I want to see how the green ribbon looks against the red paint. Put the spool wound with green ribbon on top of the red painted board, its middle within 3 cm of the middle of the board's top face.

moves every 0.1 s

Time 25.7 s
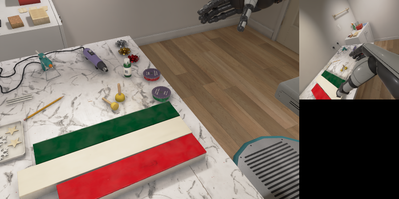C541 R554592458432544442437504577136t521485675i530648677m506649678r482650673l460647646e702525423

R501499500
Ri499500500m500497500
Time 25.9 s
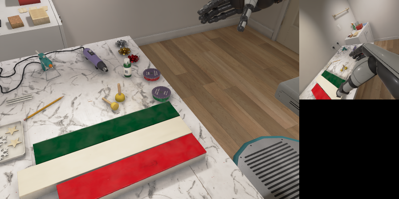C541 R554592458432544442437504577136t521485675i530648677m506649678r482650673l460647646e702525423

Ri497500500m500473498r500485502l500497502
Ri494500500m501438479r501441491l502469509
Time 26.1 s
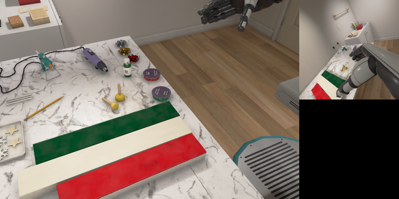C541 R554592458432544442437504577136t521485675i529648677m506640678r482646673l460646646e702525423

Ri493500499m502425446r502417458l509424494
Rm503447440r503432425l510415454
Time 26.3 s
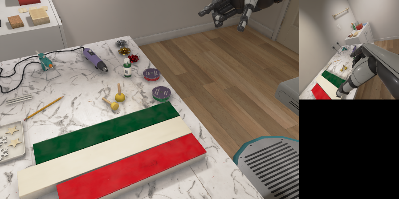C541 R554592458432544442437504577103t521484675i523645677m507572638r484571644l467585648e702525423

Rm502479459r502471437l506449436
R500500501m501496485l501487453
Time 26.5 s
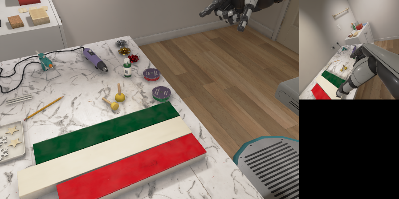C541 R554592458432545442437504577097t521484675i522643678m509562613r485557599l470553597e702525423

Rm500499492l500502483
Ri500501500m500500494r501500497l501502492
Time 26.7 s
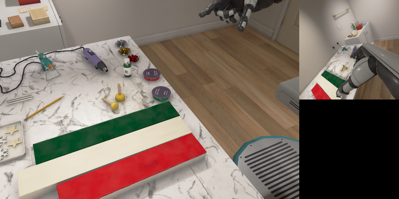C541 R554592458432544442437504577097t521484675i522643678m509562609r485557596l469555589e702525423

R498504501500500498500t500506501i500496500
R493511503500501494500t500511501i500490500
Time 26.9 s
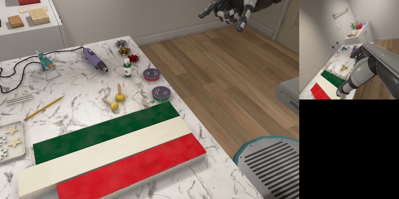C541 R553593459433546442437505577091t522488676i522640678m509562606r486557594l470556585e701525424

R486522505501501490500t500514501i500488500
R480531507503502486500t500512500i500496500
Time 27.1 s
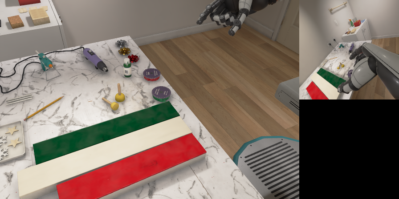C541 R549599460437553443438510578077t522498677i522632678m509562606r486557594l470556585e697523427

R476537508505503485500t500505500i500497500
R475539508507504486500t500502500i500497500m500500499
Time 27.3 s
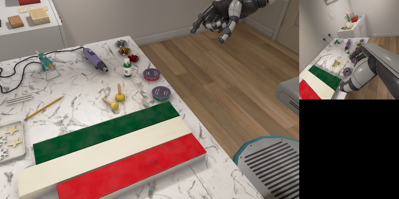C541 R545606461441559445440513579074t522502677i522632678m509562606r486557594l470556585e689521432

R476539507507504488500t500508501i500489501m500500497r499501497l500500497
R478535505507504492500t500503500i500498500m500500499r499500500l500500499
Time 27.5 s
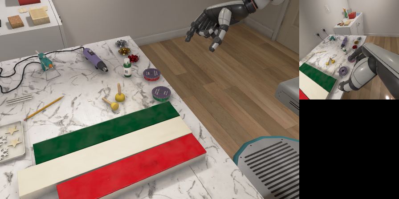C541 R540615463446567450443515581070t522503677i522627679m509562605r486557593l470556584e680519437

R481531504508504494500t499500500i500503500m500500501l500500501
R487521503506503496500
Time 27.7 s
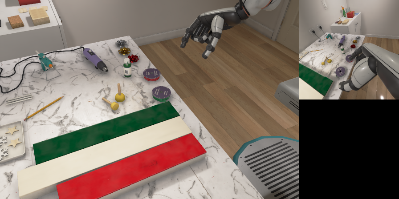C541 R535624464449573456446513583070t521504677i522629679m509562605r486557594l470556585e673519440

R492511502t500498500
R497507501502501500500
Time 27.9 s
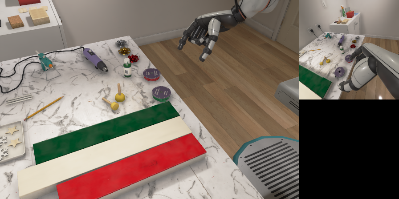C541 R533626464449575457447512584071t521503677i522630679m509562605r485557594l470556585e669519441

R497507501502501500500
R496507501502501500500
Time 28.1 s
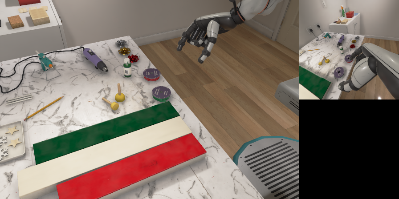C541 R532628465449575458448511585071t521503677i522630679m509562605r485557594l469556585e667519441

R496507501502501500500
R497507501502500499500
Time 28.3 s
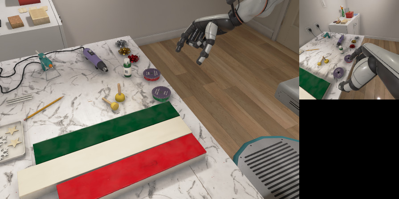C541 R532629465449576460448510585071t521503677i522630679m509562605r485557594l469556585e665520442

R497507500
R496506500502500500500
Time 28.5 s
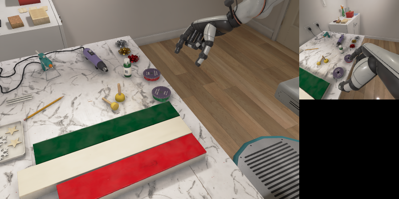C541 R530632465450577460448510585071t521503677i522630679m509562605r485557594l469556585e664520442

R496507500
R496507501
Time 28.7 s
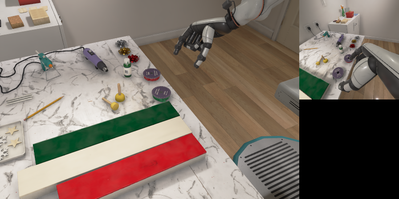C541 R529633465450578462448509585071t521503677i522630679m509562605r485557594l469556585e662520443

R494512502502500501500
R487523501504500501500
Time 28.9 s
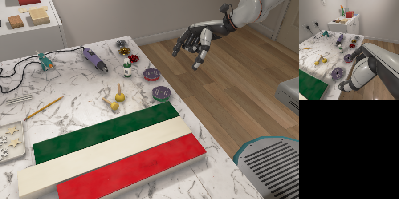C541 R528636466451579463449508585071t521503677i522630679m509562605r485557594l469556585e659521443

R480533500505499502500
R479535498504499503500
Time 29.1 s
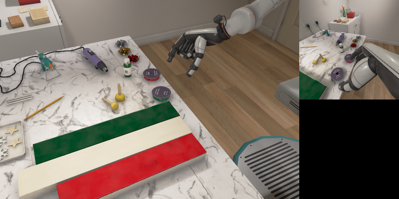C541 R522645466450580466447504585071t521503677i522630679m509562605r485557594l469556585e650523445

R482531497502499503500
R487524496501499503500
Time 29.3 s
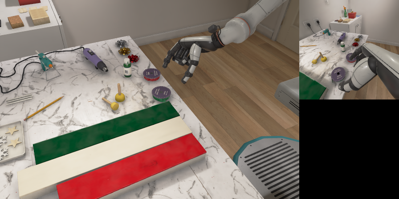C541 R518652465449579466446502584071t521503677i522630679m509562605r485557594l469556585e642526446

R490517496501499503500
R495509498501499502500
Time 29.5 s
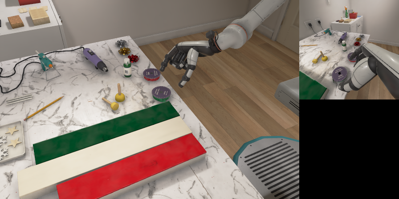C541 R516655464448579466445500584071t521503677i522630679m509562605r485557594l469556585e637528447

hold
hold
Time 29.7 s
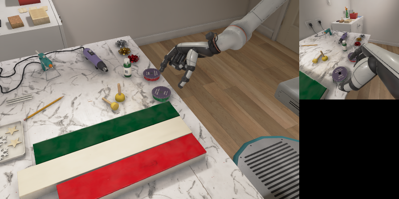C541 R516655464448579466445500584071t521503677i522630679m509562605r485557594l469556585e636528447

hold
hold
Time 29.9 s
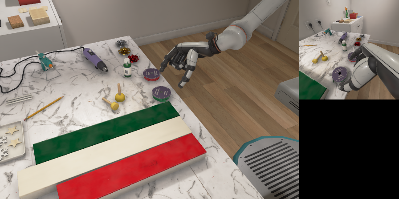C541 R516655464448578466446500584071t521503677i522630679m509562605r485557594l469556585e636528447

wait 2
R502498501
hold
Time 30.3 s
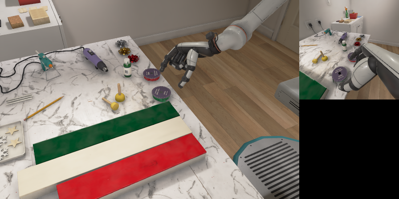C541 R516655464448578466446500584071t521503677i522630679m509562605r485557594l469556585e636528447

hold
hold
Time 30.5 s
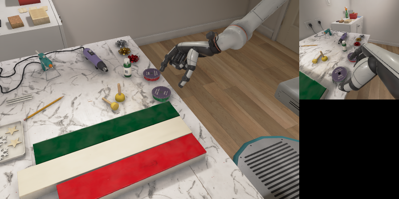C541 R516655464448578466446500584071t521503677i522630679m509562605r485557594l469556585e636528447

R496506496
R491514492
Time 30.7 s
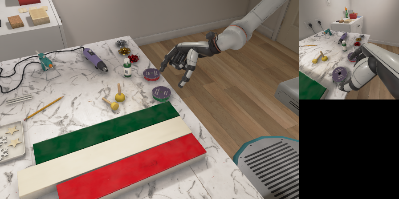C541 R516656464448578466446500584071t521503677i522630679m509562605r485557594l469556585e635529447

R486521489
R484523488499500501500
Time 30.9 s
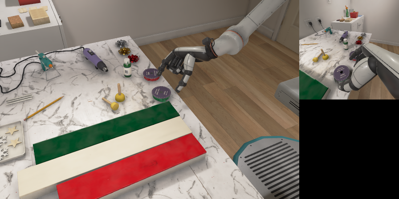C541 R514659462448579466445500584071t521503677i522630679m509562605r485557594l469556585e630532447

R486523489
R489519491
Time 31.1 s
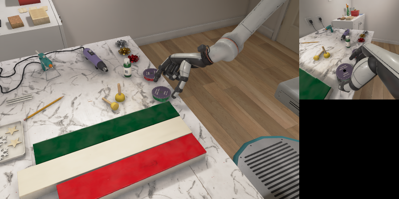C541 R509666459448578465445501584071t521503677i522630679m509562605r485557594l469556585e624535447

R491513493
R494509496
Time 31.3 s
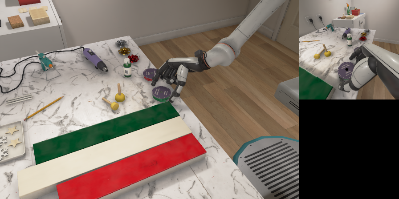C541 R507669457448578465445501584071t521503677i522630679m509562605r485557594l469556585e621538446

R497503498
hold
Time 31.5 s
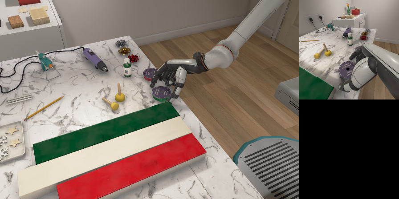C541 R506670457448578466445501584071t521503677i522630679m509562605r485557594l469556585e619539446

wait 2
Rt500502500i500499500
Rt500507500i500494500
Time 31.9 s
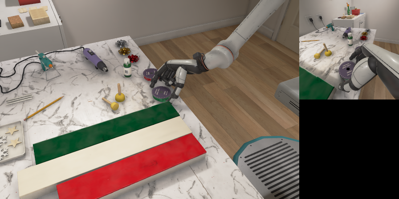C541 R506670457448578466445500584071t521503677i522630679m509562605r485557594l469556585e619539446

Rt500511500i500490500
Rt500511500i500490500
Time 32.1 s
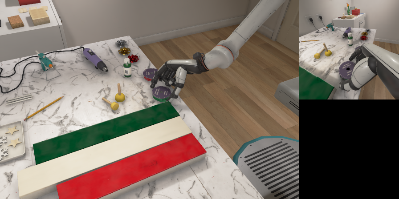C541 R506670457448578466445500584062t522510677i522624679m509562605r485557594l469556585e619539446

Rt500510500i500490500
Rt500509500i500490500
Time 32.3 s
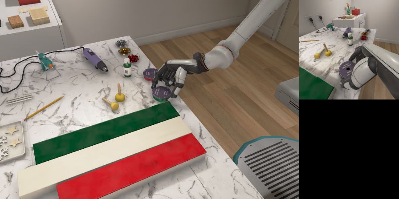C541 R506670457448578466445500584052t522516677i522617679m509562605r485557594l469556585e620539446

Rt500509500i500489500
Rt500499500i500499500l501500499
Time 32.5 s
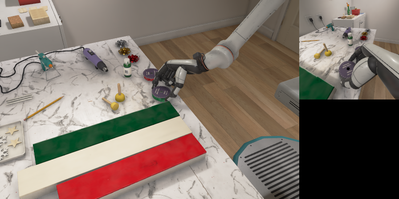C541 R506670457448578466445500584047t521519677i522613679m509562605r485557594l469556585e620539446

Rt500503499i500496499m500500496r500501497l501500497
Rt500504499i500496499r500500496l501500496
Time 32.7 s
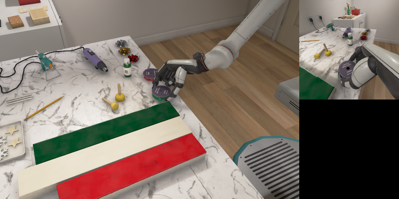C541 R506670457448578466445500584047t521519677i522613679m509562605r485557594l470556584e619539446

Rm500500495r500500496
Ri500496500m500500496r500501496l500501497
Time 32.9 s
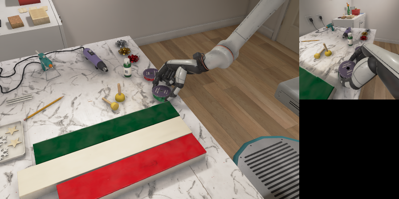C541 R506670457448578466445500584045t521520676i521611678m509562601r486557590l470556581e619539446

Rt500504500m500500496l500501497
Rr500501497
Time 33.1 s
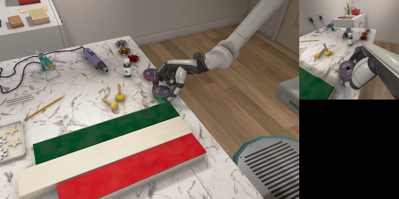C541 R506670457448578466445500584045t521520676i521611678m509562598r486558588l469557579e620539446

hold
hold
hold
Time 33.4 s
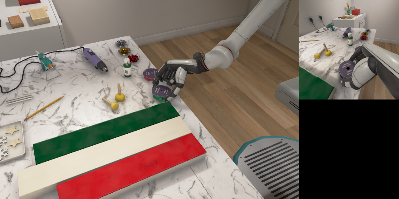C541 R506670457448578466445500584045t521520676i521611678m509562597r486558587l469557578e619539446

R501491500
R501482499
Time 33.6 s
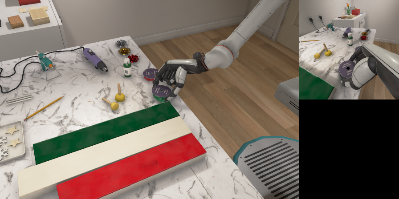C541 R506669457448578466446501584045t521520676i521611678m509562597r486558587l469557578e620538446

R500473496501500500500
R499470493
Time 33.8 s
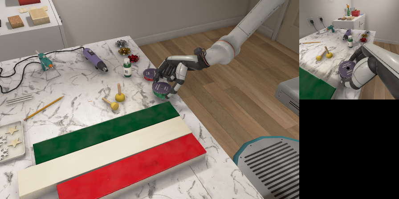C541 R506666456447578466446500584045t521520676i521611678m509562597r486558587l469557578e624535445

R498472490
R498479490
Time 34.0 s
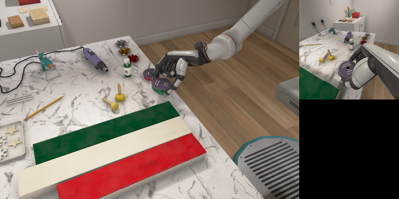C541 R505659455447578466446500584045t521520676i521611678m509562597r486558587l469557578e628533444

R499489493
R500496498
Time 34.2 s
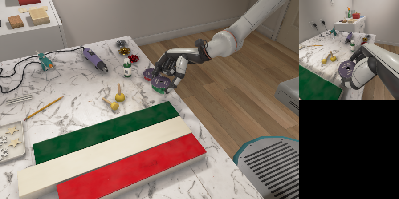C541 R505655452448578466446500584045t521520676i521611678m509562597r486558586l469557578e629532443

hold
hold
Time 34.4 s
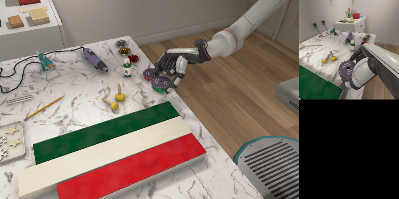C541 R505655452448578466446500584045t521520676i521611678m509562597r486558587l469557578e629532443

hold
hold
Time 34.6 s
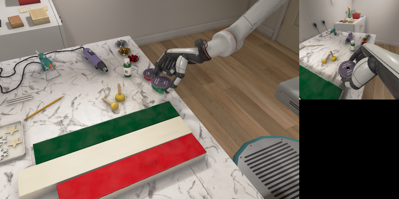C541 R505655452448578466446500584045t521520676i521611678m509562597r486558587l469557578e629532443

hold
hold
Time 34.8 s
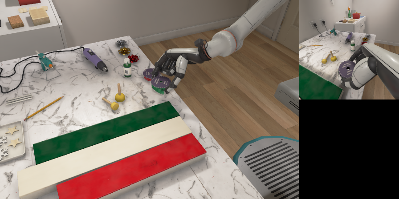C541 R505655452448578466445500584045t521520676i521611678m509562597r486558587l469557578e629532443

R499497491
R496494480
